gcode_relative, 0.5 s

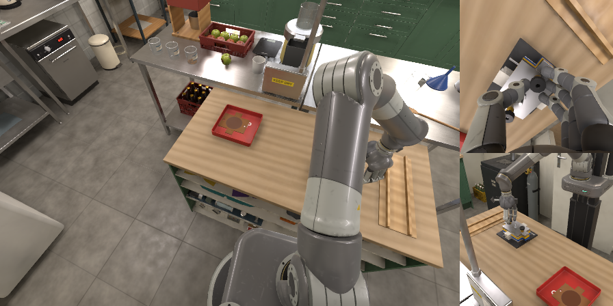R 543 -237 965, 0 0 -100, -88 -48 0, 27, tips 0 -23 175, 30 18 176, 0 27 179, -30 16 176. Base. Camera 8 175 1730, 53 14 -83, 26 -97 0

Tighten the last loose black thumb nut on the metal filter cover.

G91 G1 X0.1 Y-1.5 Z0.2 A0.0 B0.0 C-59.2 S12.5
M100 (thumb) 0.0 -2.2 0.1
M100 (index) 0.0 1.0 -0.2
M100 (middle) 0.0 -0.6 -0.9
M100 (ring) 0.0 1.1 -0.2
